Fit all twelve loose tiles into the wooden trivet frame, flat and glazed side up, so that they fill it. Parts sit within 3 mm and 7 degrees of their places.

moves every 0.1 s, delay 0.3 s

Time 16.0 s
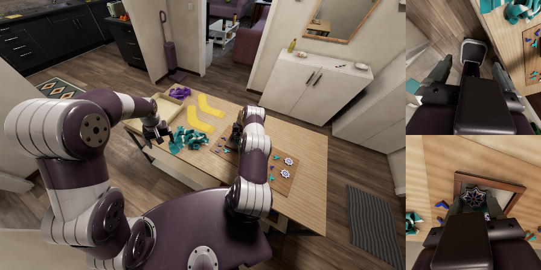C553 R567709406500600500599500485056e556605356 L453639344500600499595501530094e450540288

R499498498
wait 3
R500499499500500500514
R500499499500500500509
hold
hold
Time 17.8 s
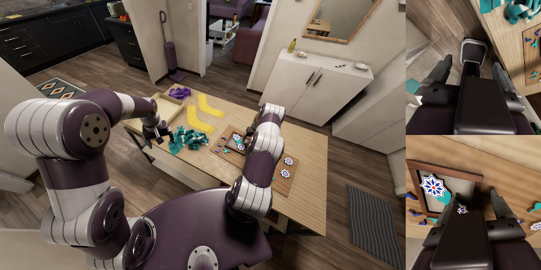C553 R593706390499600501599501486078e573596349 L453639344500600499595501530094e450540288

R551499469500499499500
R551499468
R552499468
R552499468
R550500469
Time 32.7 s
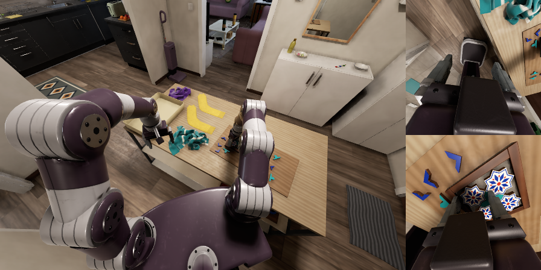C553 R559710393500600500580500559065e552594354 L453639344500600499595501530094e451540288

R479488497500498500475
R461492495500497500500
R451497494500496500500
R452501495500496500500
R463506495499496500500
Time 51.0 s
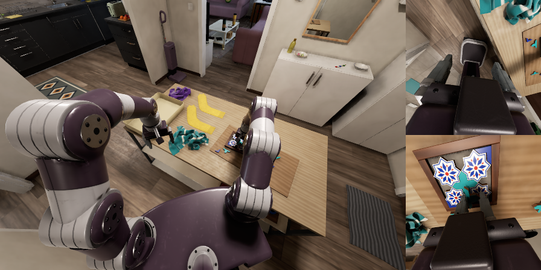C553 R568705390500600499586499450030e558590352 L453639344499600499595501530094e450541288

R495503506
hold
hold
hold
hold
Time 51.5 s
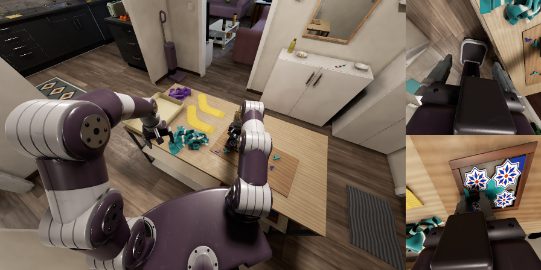C553 R560707401500600499586500448030e552597356 L453639344500600499595501530094e451541288

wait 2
R499499499
R499500499
R499501499
R499502499
R499502499
R500503499
R500503499
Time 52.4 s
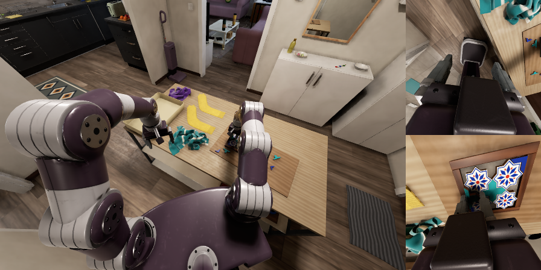C553 R560707401500600500586500448030e552598356 L453639344500600499595501530094e451541288

R499503499
hold
R500500499
R500499499
hold
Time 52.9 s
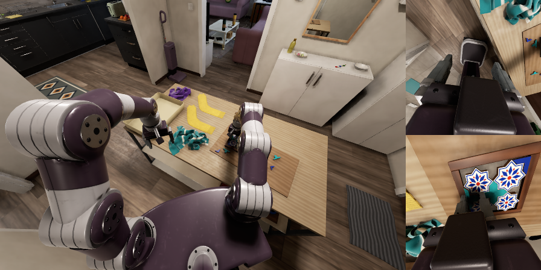C553 R560709401500600500586500448030e552600356 L453639344500600499595501530094e450541288

hold
R499498499500500500515
R499498499500500500509
hold
hold
hold
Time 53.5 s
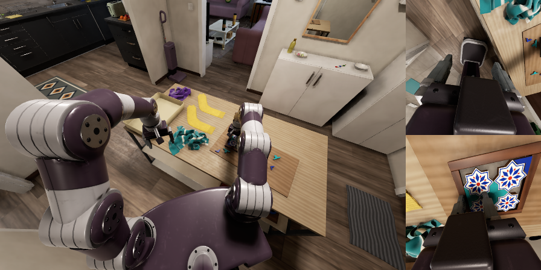C553 R560710401500600500586500448045e552600356 L453639344500600499595501530094e451541288

hold
R502495495
R506489489501501500500
R514488477501501500510
R525492461500501500500
R532496451
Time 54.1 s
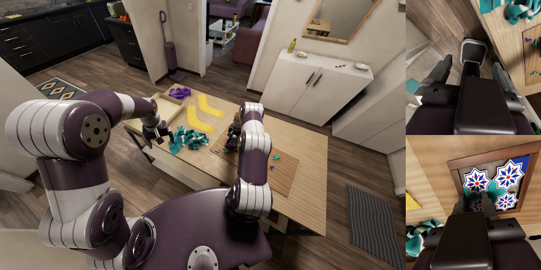C553 R561708399500600500585500448039e553597355 L453639344500600499595501530094e451541287

R535498447499501500500
R535499446499502500500
R534499447
R534499447499501499500
R535499446499502499500
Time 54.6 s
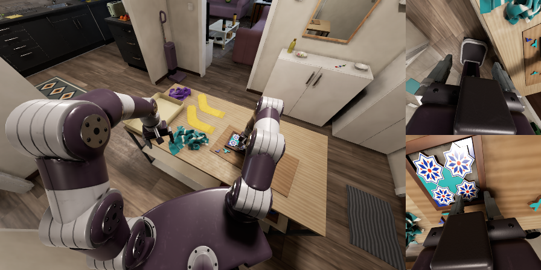C553 R578706375499600501584501446049e566586346 L453639344500600499595501530094e450541288

R533500448
R531502451499501500500
R525506461499501500500
R516509474
R508508487
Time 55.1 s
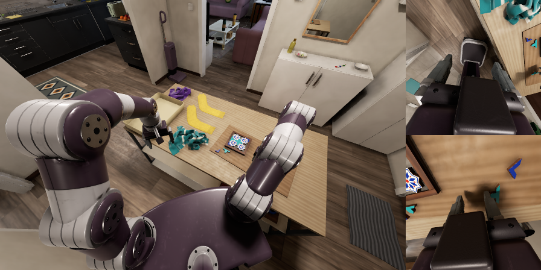C553 R596706348499600501583501444049e584582333 L453639344500600499595501530094e450541288

R503503495
hold
hold
hold
hold
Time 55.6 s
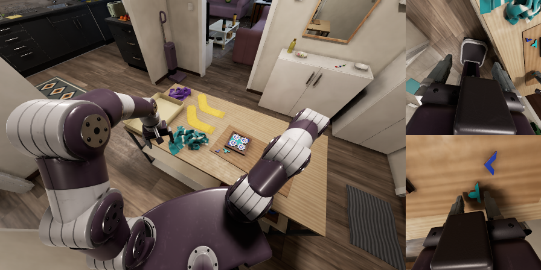C553 R601710341500600500582500443049e589585329 L452639344500600499595501530094e450541288

hold
hold
R499505499501501500494
R499510498501501500490
R499510498
R499506499
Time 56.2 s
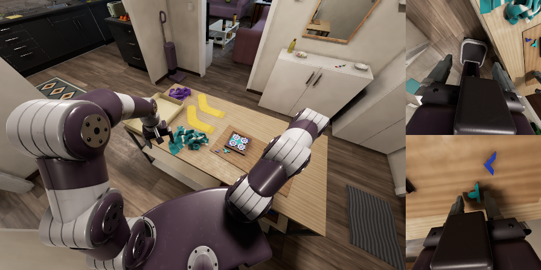C553 R601710341500600500582500443048e589586329 L453639344500600499595501530094e450541288

R500502500500500499500
R500500499500500499487
hold
hold
hold
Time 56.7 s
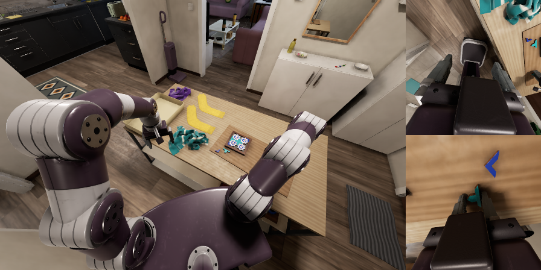C553 R601714341500600500582500443030e590589330 L452639344500600499595501530094e450541288

R499497499
R499487500
R497477505
R489477524500499500500
R481482544500498500500
R476490555500498501500
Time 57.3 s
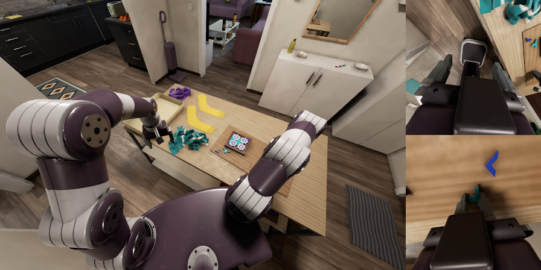C553 R601711341500600500582500443030e588584329 L452639344500600499595501530094e450541288

R474497558500498501500
R474500558501498501500
R475499556501498501500
R478500548501498500500
R482502539501498500500
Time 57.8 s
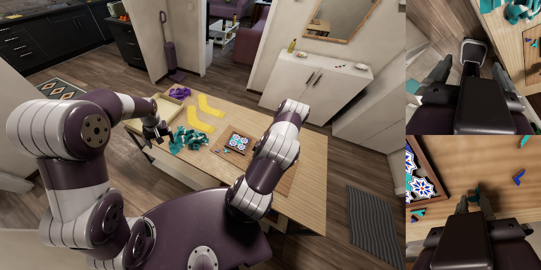C553 R591705363500600499584499445030e576583340 L453639344500600499595501530094e450541288

R487503527
R492504516
R497503507
hold
R499499499501500500500
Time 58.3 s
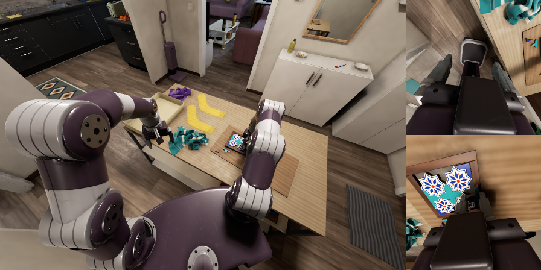C553 R580706388500600499585499448030e565593350 L453639344500600499595501530094e451541288

hold
hold
hold
hold
hold
